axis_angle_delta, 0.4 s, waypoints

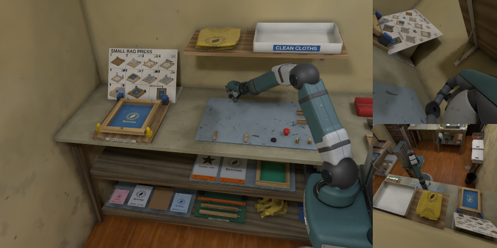R 490 -578 113, 20 -36 -91, 58 -70 41, 11, tips 17 28 107, 18 63 108, 6 45 63. Base. Camera 315 922 1004, 22 -79 -57, -97 -22 -7

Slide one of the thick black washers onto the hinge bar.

position: 0.0 0.0 0.0; rotation: 0.59 0.61 -0.53 0.6; gripper: 0.0; thumb: 0.1 0.2 -0.2; index: 0.1 -0.4 -0.2; middle: 0.0 0.0 0.0
base: 10.0 0.0 0.1
